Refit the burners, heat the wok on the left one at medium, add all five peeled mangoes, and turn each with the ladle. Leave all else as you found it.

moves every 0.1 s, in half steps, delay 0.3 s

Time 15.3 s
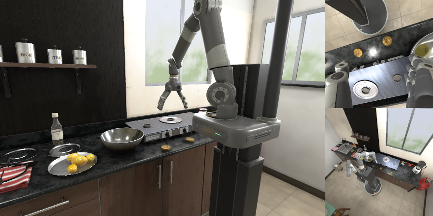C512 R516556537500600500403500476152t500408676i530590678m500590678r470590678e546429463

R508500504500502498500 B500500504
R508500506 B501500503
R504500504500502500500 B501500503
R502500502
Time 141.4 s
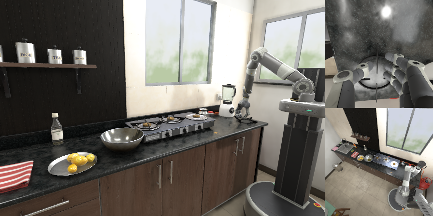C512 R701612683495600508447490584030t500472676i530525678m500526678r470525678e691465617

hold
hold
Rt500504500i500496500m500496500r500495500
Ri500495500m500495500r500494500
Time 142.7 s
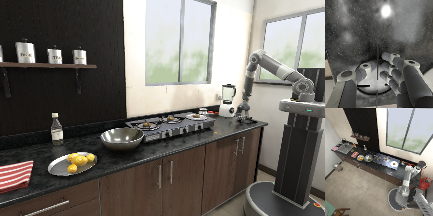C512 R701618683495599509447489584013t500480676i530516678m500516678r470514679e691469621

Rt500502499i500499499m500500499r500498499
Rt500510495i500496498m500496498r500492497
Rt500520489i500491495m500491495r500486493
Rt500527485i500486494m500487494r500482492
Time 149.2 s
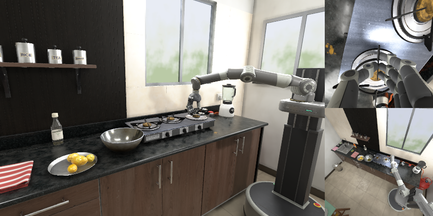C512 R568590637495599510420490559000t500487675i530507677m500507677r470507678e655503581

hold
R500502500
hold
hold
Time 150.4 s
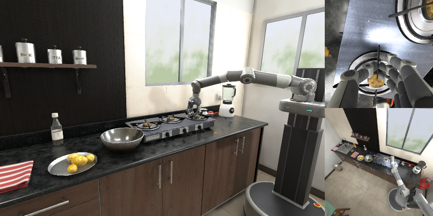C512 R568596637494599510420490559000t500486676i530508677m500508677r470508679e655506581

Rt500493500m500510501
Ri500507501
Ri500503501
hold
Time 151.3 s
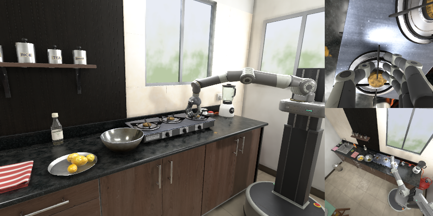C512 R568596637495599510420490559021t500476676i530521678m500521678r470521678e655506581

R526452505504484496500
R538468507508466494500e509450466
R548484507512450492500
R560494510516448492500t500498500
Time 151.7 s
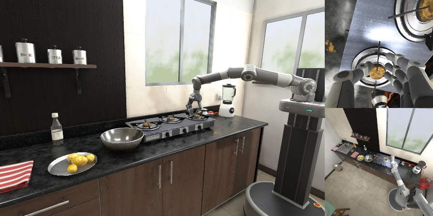C512 R569589638495599511418490556032t500471676i530527678m500527678r470527678e656500580

R570496514516448496500
R584498514516450496500
R598498517516452496500
R606500519516452496500
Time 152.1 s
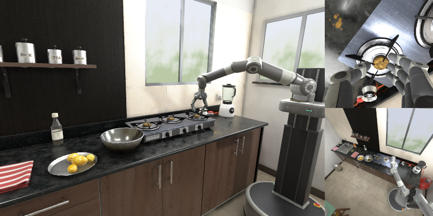C512 R582584640493598519403489521044t500465676i530533678m500533678r470533678e659487571

R613500521516448496500
R613502521518446498500
R605502521518446498500
R586500516516450496500
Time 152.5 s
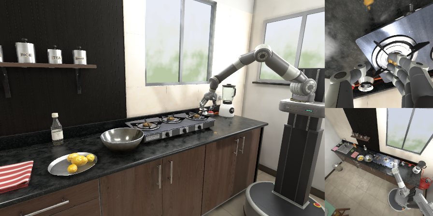C512 R604584645485595527402491480044t500465676i530533678m500533678r470533678e670467567

R560500512512460498500
R546502509510466500500
R540502509508470502500
R534500507506474502500
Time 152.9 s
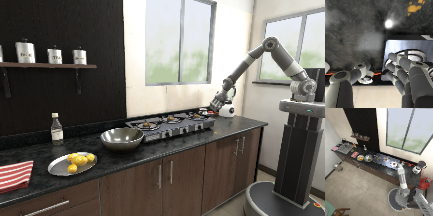C512 R624584649474591531418496443045t500465676i530533678m500533678r470533678e687450577

R528500507506476502500
R520500505504482504500
R510498502502492502500
R502498500500498500500
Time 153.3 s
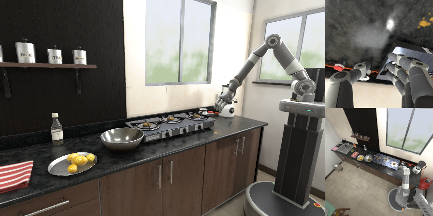C512 R632584650466589530433500425045t500465676i530533678m500533678r470533678e699444589

hold
hold
B498500498
B491500490
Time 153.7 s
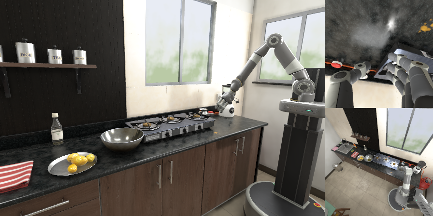C512 R634584651463588529438500421045t500465676i530533678m500533678r470533678e704443594

B481500477
R506500504 B471501465
B462502454
R502500502 B454502446
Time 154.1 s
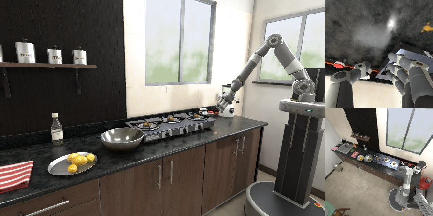C512 R638584655464588530436501423045t500465676i530533678m500533678r470533678e706443596

R502498502 B448503439
B443504431
B439504428
B437504428
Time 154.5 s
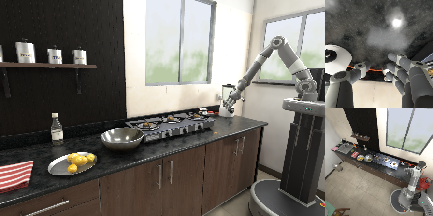C512 R667584682469588535425500433045t500465676i530533678m500533678r470533678e724443611

B438504427
B440504429
B444504434
B449503440
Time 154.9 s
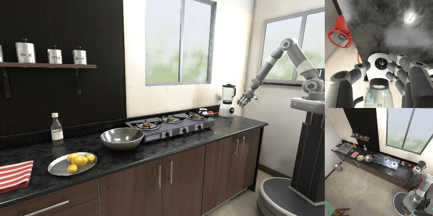C512 R719584713478588541412500452045t500465676i530533678m500533678r470533678e757443631

B456503449
B464502458
B474501470
R496500498 B484501482
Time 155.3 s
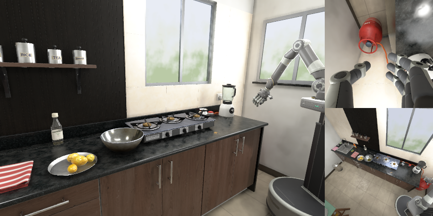C512 R770584730486588545404500470045t500465676i530533678m500533678r470533678e792443643

R494500498 B493501492
hold
hold
hold
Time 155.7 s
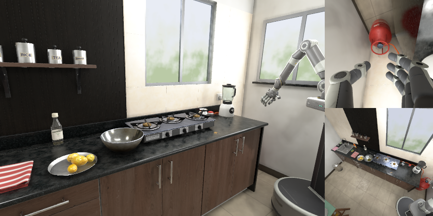C512 R791584733490588546402500478045t500465676i530533678m500533678r470533678e810443646

R500500500
hold
hold
R500502500 B500500500
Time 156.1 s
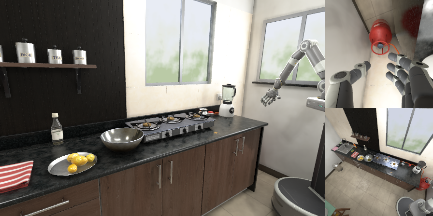C512 R791584733490588546402500478045t500465676i530533678m500533678r470533678e810443645

R502510500e500510500
R500520500e502522498
R500530500e502532498
R500538500e500538500
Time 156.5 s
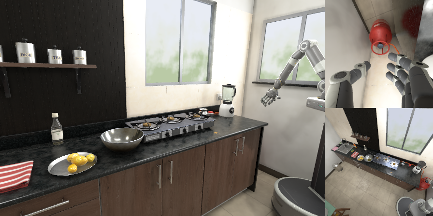C512 R791584734490588546402500479045t500465676i530533678m500533678r470533678e809443646

R500548500e500544506
R500552500e500546508
R500548500e500544504
R500542498e500542500
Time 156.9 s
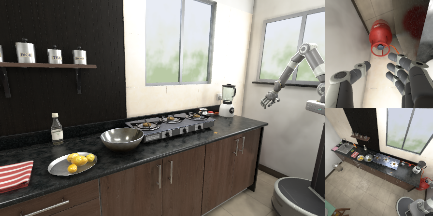C512 R791592734490588546402500479045t500465676i530533678m500533678r470533678e810449646

R500538498e500540498
R500538500e500540500
R500538500e500538500
R500536500e500538498
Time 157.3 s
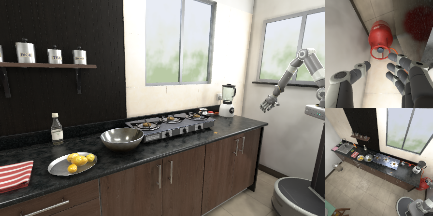C512 R791603733490588546402500479045t500465676i530533678m500533678r470533678e810459647

R500538500e500540498
R500540500e500542500
R500540500e500540500
R500540500e500540500
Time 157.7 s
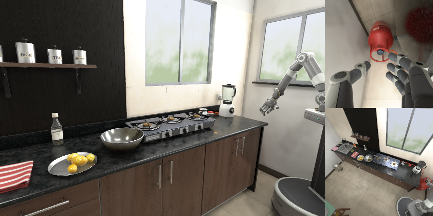C512 R791611734490588546402500479045t500465676i530533678m500533678r470533678e810468647

R500540498e500540500
R500540500e500540500
R500538500e500540500
R500540500e500540500
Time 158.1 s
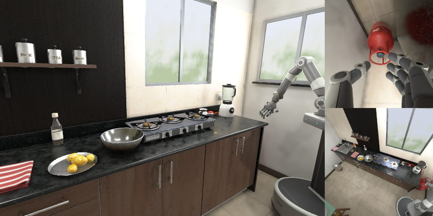C512 R791619734490588546402500479045t500465676i530533678m500533678r470533678e810477647

R500538500e500540500
R500532500e500536496
R500522500e500530490
R500512498e500518494
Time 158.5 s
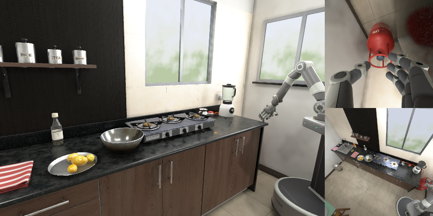C512 R791630733490588546402500479045t500465676i530533678m500533678r470533678e810486647

hold
hold
hold
hold
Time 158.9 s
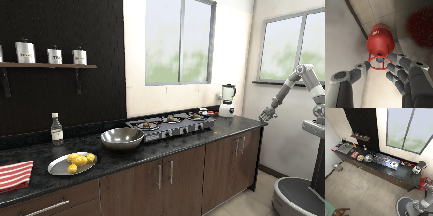C512 R791634733490588546402500479045t500465676i530533678m500533678r470533678e810493645

R500520506506496502500t500504500i500496500m500496500r500497500
R502540514514492506500t500512500i500488500m500488500r500489500
R503554520518488510500i500488500r500489500e570540564
R501564526524484513500t500503499i500498499m500499500r500499500
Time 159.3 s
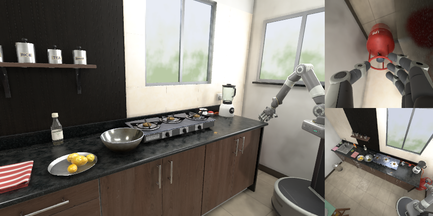C512 R791634734490588547402500478045t500465676i530533678m500533678r470533678e810492645

R497572528528482515500t500513496i500493498m500494498r500494498e568576586
R499580530530482517500t500503500i500498500m500498500r500499500e550592589
R499586530532480519500t500512497i500492499m500492499r500493499e534610591
R497588530534480519500t500498502i500500501m500500501r500500501e520622587
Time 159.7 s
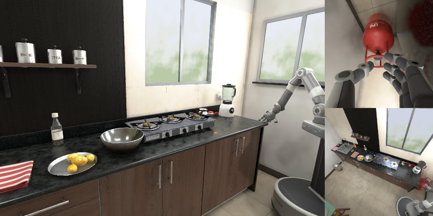C512 R791647739479579557405498469027t500474675i530524678m500524678r470525678e822501658

R499588530534480517500t500503500i500498500m500498500r500498500e508630576
R499586530532480517500t500495502i500502501m500502501r500501501e504638566
R501584530530482517500e511644554
R501582530530482515500e515644540
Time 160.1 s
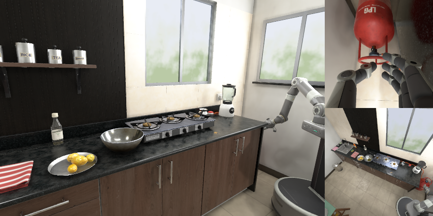C512 R790665746461560569411495454014t500481674i530519677m500519677r470520677e829523677

R495580532530482515500i500501500e523648527
R491576538530484515500e530652515
R479564545522488511500
R464552555512494506500
